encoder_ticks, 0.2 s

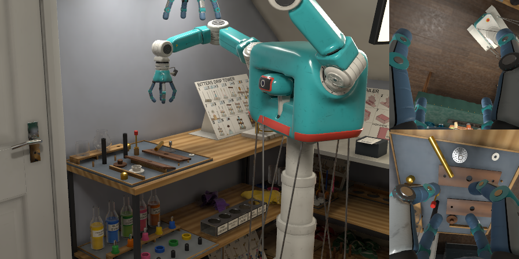R joints 63 105 -70 109 -77 76 119, 359 -514 1099, 2 1 -100, 18 98 2, 53, tips 0 -33 123, 34 0 124, 0 33 123, -33 0 123. L joints 137 36 -130 30 -30 115 -76, 502 240 1464, 0 0 -100, 0 -100 0, 126, tips 0 73 123, 73 0 123, 0 -73 123, -73 0 123. Torso joints 560. Base. Camera 983 1542 1493, -34 -91 -24, -94 35 0
2761,3241,1247,3286,1175,2912,3399,53,0,-33,123,34,0,124,0,33,123,-33,0,123,3607,2455,564,2388,1703,3355,1183,126,0,73,123,73,0,123,0,-73,123,-73,0,123,560,0,0,2048

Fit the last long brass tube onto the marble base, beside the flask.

2693,3234,1212,3255,1158,2816,3264,55,0,-35,123,35,0,124,0,34,123,-34,0,123,3608,2456,564,2390,1703,3354,1184,126,0,73,123,73,0,123,0,-73,123,-73,0,123,560,0,0,2048
